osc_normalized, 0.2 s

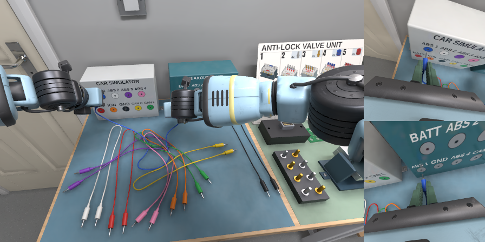R 676 8 67, 67 7 -74, 11 -99 1, 11. L 646 291 136, 67 7 -74, 11 -99 0, 11. Base. Head 0 46. Camera 194 0 515, 70 0 -72, 0 -100 0

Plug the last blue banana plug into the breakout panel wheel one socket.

[0.039, 0.009, -0.006, 0.000, -0.007, 0.000, 1.00, 0.033, -0.012, -0.012, 0.000, 0.000, 0.000, 1.00, 0.000, 0.000, 0.000, 0.000, 0.000]
